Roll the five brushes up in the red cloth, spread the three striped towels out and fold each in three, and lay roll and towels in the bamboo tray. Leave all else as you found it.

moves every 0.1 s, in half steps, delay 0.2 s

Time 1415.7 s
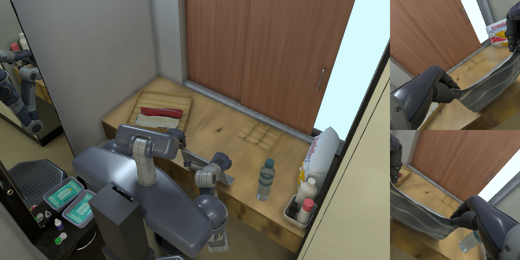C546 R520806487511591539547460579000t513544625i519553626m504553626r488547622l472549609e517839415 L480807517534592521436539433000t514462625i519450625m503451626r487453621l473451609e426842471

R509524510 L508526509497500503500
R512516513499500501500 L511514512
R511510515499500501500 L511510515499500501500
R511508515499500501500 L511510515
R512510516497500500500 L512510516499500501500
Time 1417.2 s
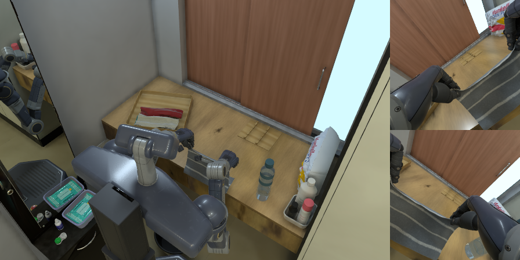C546 R530820501505595531548471582000t513544625i519553626m504553626r488547622l472549609e518839414 L489822530526596513434528431000t514462625i519450625m503451626r487453621l473451609e426841472

R512520516 L512518516
R512520516497500500500 L512520516499500501500
R511520515 L511520515
R511520515499502501500 L509520513499500501500
R511520512 L511520512
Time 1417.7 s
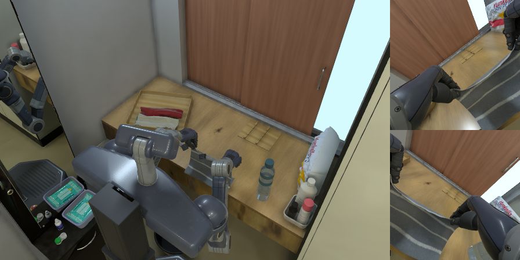C546 R533826506504596528549474583000t513544625i519553626m504553626r488547622l472549609e519839414 L493828535524596511433525430000t514462625i519450625m503451626r487453621l473451609e427841473

R512518513 L512518513
R511518512 L509518513
R505510506500500500500 L504512507
hold
R499498499 L499498499
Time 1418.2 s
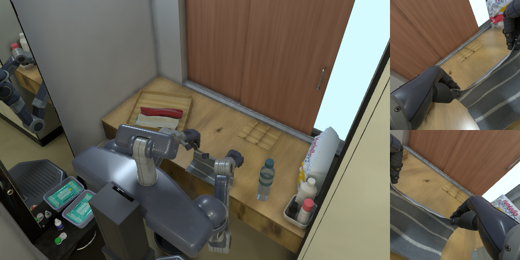C546 R537832510503596527550475583000t513544625i519553626m504553626r488547622l472549609e519839414 L496833539524597510433524430000t514462625i519450625m503451626r487453621l473451609e427841473

hold
L500498497499500501500
hold
hold
hold
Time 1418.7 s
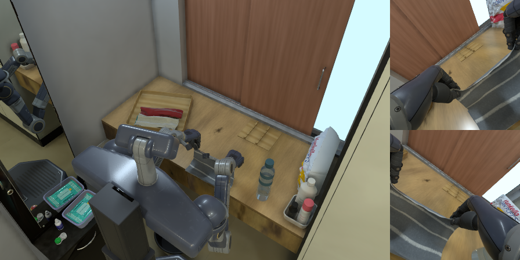C546 R537832510503596527550475583000t513544625i519553626m504553626r488547622l472549609e519839414 L496833539523597509433523430000t514462625i519450625m503451626r487453621l473451609e427841473

R499498496
hold
hold
hold
hold
hold
R499498499
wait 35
R504506504 L504506504501500499500
R509512510 L507512510
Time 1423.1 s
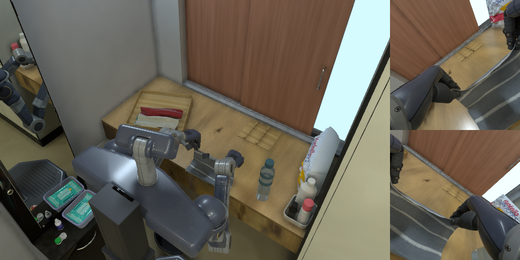C546 R536832510503596527550475583000t513544625i519553626m504553626r488547622l472549609e519839414 L496833539523597509433523430000t514462625i519450625m503451626r487453621l473451609e427841473

R511514512501500499500 L507514510501500499500
R508514512504500499500 L507514507503500497500
R505514509506500497500 L504514504504500496500
R503514503507500496500 L501512501506500495500
R500514500509500495500 L499514499507498493500
